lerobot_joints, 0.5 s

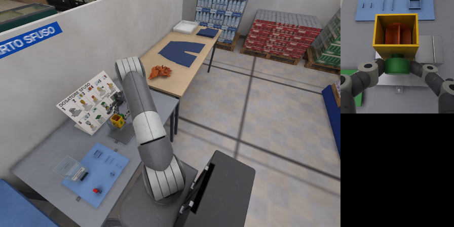R joints 37 60 0 71 -4 99 -82, 566 -229 151, -12 65 -75, 99 8 -9, 33, tips 0 -29 175, 30 95 176, 0 27 178, -30 95 176. Torso joints 851. Camera -20 92 908, 32 -53 -79, -85 -52 0
{"j1.pos": 37.0, "j2.pos": 60.1, "j3.pos": -0.2, "j4.pos": 71.3, "j5.pos": -3.8, "j6.pos": 99.0, "j7.pos": -81.8, "grip.pos": 22, "thumb_x.pos": 0.0, "thumb_y.pos": -29.1, "thumb_z.pos": 175.4, "index_x.pos": 30.3, "index_y.pos": 94.6, "index_z.pos": 175.8, "middle_x.pos": 0.0, "middle_y.pos": 27.1, "middle_z.pos": 177.9, "ring_x.pos": -30.3, "ring_y.pos": 95.0, "ring_z.pos": 176.0, "t1.pos": 851.1}

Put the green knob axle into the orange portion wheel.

{"j1.pos": 40.5, "j2.pos": 57.2, "j3.pos": 2.4, "j4.pos": 77.5, "j5.pos": 2.3, "j6.pos": 90.8, "j7.pos": -86.5, "grip.pos": 12, "thumb_x.pos": 0.0, "thumb_y.pos": -18.3, "thumb_z.pos": 172.0, "index_x.pos": 30.3, "index_y.pos": 95.5, "index_z.pos": 175.5, "middle_x.pos": 0.0, "middle_y.pos": 9.1, "middle_z.pos": 171.9, "ring_x.pos": -30.3, "ring_y.pos": 94.7, "ring_z.pos": 176.1, "t1.pos": 851.1}
